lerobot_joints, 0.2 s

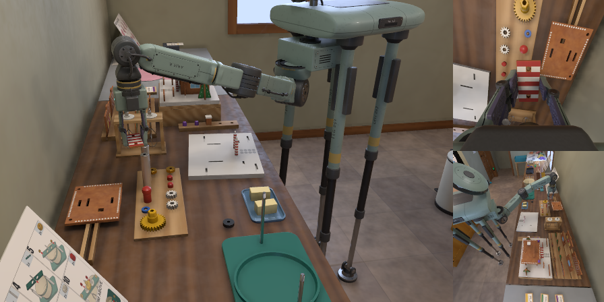R joints -30 109 84 40 82 108 90, 877 108 196, 1 0 -100, 98 -20 1, 38. Torso joints 602. Base. Camera 1189 1134 678, -46 -77 -45, -86 51 1
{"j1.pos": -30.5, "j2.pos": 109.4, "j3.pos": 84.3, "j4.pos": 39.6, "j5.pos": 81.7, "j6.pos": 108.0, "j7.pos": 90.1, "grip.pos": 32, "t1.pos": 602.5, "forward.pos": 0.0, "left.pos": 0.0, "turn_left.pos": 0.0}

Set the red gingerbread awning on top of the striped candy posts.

{"j1.pos": -30.4, "j2.pos": 109.4, "j3.pos": 84.3, "j4.pos": 39.5, "j5.pos": 81.7, "j6.pos": 108.1, "j7.pos": 90.2, "grip.pos": 25, "t1.pos": 602.5, "forward.pos": -14.7, "left.pos": -39.3, "turn_left.pos": 1.2}
